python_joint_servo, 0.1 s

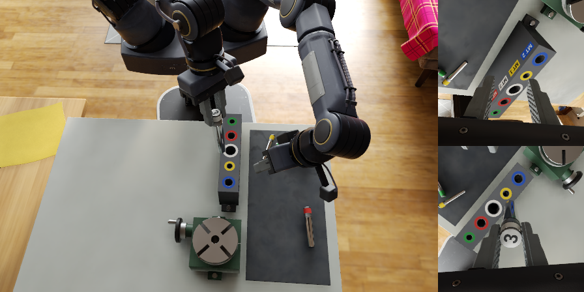R joints -36 39 -1 70 -24 70 5, 536 31 242, 26 4 -96, 57 -81 12, 24. L joints -1 65 8 24 0 105 22, 626 132 160, -24 -43 -87, 29 -89 35, 38. Torso joints 505. Camera 957 19 874, -48 2 -88, 12 99 -5
right.servo_j([-0.631, 0.682, -0.019, 1.214, -0.416, 1.222, 0.082])
right.gripper.move(0.024)
left.servo_j([-0.017, 1.133, 0.143, 0.415, -0.004, 1.833, 0.384])
left.gripper.move(0.038)
torso.move(0.505)

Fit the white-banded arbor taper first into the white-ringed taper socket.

right.servo_j([-0.625, 0.786, -0.011, 1.058, -0.358, 1.366, 0.101])
right.gripper.move(0.000)
left.servo_j([-0.018, 1.141, 0.095, 0.426, -0.087, 1.741, 0.252])
